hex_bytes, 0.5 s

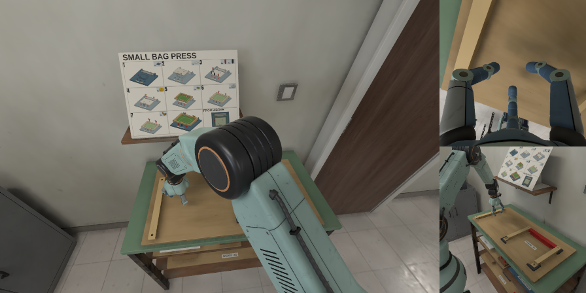R -177 653 425, -8 98 18, 99 6 10, 52, tips 0 -34 146, 30 17 147, -30 17 146. Base. Camera 741, 0 66 75, 100 0 0

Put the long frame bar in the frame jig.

7923E295174A776807A13800800800800800800800800800800800800
